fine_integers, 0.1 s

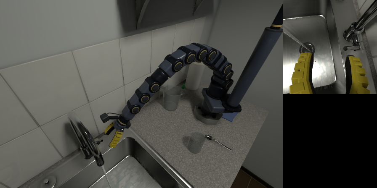R 551 313 178, 56 33 -76, 51 -86 0, 49. Camera 403 641 683, 4 -78 -63, -100 -5 0
55133,31269,17833,-26834,-7310,-9999,4855

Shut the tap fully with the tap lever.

57729,29287,14533,-27261,-6686,-9992,4694
